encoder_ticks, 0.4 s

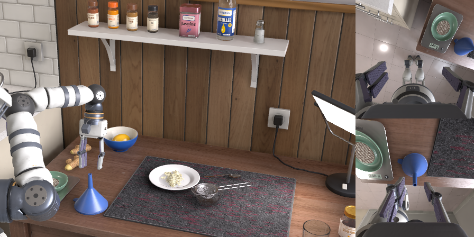R joints 160 -21 -60 90 39 -94 -40, 373 -331 158, -26 7 -96, -26 -97 0, 46. L joints 159 7 93 77 -49 -106 77, 344 -14 275, 0 0 -100, 0 -100 0, 120. Torso joints 352. Camera -1194 -498 998, 92 -7 -40, -6 -100 3
3869,1808,1363,3076,2490,982,1596,46,3854,2130,3108,2926,1485,846,2925,120,352

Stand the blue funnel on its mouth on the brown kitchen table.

3882,1842,1335,2963,2471,890,1625,46,3854,2130,3109,2926,1486,845,2925,120,351
